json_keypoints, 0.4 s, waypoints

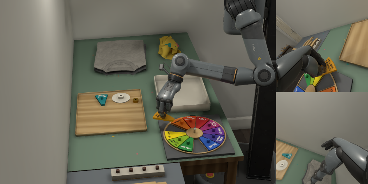R 588 92 489, 0 0 -100, 100 0 0, 96, tips 17 -13 122, 29 106 123, 6 107 125, -18 107 121. L 353 462 98, 3 6 -100, -36 -93 -7, 2, tips 16 -37 123, 24 -52 125, 6 -58 125, -13 -42 57. Base. Camera 129 2055 1189, 17 -83 -52, -98 -18 -3
{"right": {"points": [588.1, 91.8, 608.5, 529.9, 91.8, 488.6, 645.9, 91.8, 488.4], "thumb": [16.8, -12.7, 121.9], "index": [29.1, 106.0, 123.5], "middle": [5.6, 107.0, 124.6], "ring": [-18.0, 106.8, 121.1]}, "left": {"points": [348.9, 453.9, 217.4, 348.9, 451.5, 96.9, 356.8, 471.8, 98.5], "thumb": [16.3, -36.8, 123.3], "index": [23.9, -52.2, 124.6], "middle": [5.6, -58.0, 124.6], "ring": [-13.5, -41.9, 56.9]}, "base": [0.0, 0.0, 0.000]}

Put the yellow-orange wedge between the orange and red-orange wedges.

{"right": {"points": [588.1, 91.5, 608.2, 530.1, 91.6, 488.2, 646.1, 91.6, 488.2]}, "left": {"points": [298.1, 454.8, 181.3, 297.8, 453.9, 60.9, 302.5, 473.3, 62.4], "thumb": [18.3, -50.9, 118.3], "index": [23.2, -45.2, 122.0], "middle": [5.6, -50.3, 120.7], "ring": [-13.2, -41.1, 57.5]}}
